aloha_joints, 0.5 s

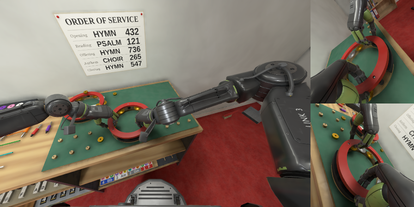R joints 101 21 -110 123 51 -51 65, 376 53 66, 7 -1 -100, 59 80 3, 21, tips 15 29 123, 23 66 125, 6 65 125, -10 43 56, -22 42 51. L joints 93 78 -103 123 97 -43 -23, 391 230 67, 5 -2 -100, -47 88 -4, 22, tips 15 -30 123, 24 -67 125, 7 -67 125, -10 -42 56, -22 -41 51. Torso joints 346. Base. Head 0 46. Camera 102 2 516, 70 0 -72, 0 -100 0
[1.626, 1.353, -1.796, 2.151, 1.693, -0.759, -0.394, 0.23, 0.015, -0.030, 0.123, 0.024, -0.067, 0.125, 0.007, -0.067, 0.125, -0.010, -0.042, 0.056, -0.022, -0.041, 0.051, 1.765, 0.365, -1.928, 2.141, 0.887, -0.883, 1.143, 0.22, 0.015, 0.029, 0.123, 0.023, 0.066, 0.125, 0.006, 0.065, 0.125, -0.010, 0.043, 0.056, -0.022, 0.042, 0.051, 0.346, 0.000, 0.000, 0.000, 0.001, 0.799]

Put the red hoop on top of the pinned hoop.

[1.606, 1.340, -1.803, 2.131, 1.703, -0.755, -0.405, 0.08, 0.015, -0.045, 0.118, 0.023, -0.057, 0.123, 0.006, -0.057, 0.122, -0.010, -0.042, 0.056, -0.022, -0.042, 0.051, 1.745, 0.372, -1.937, 2.119, 0.905, -0.847, 1.117, 0.07, 0.015, 0.046, 0.118, 0.023, 0.057, 0.123, 0.006, 0.056, 0.121, -0.010, 0.044, 0.055, -0.021, 0.041, 0.051, 0.346, 0.000, 0.000, 0.000, 0.001, 0.799]
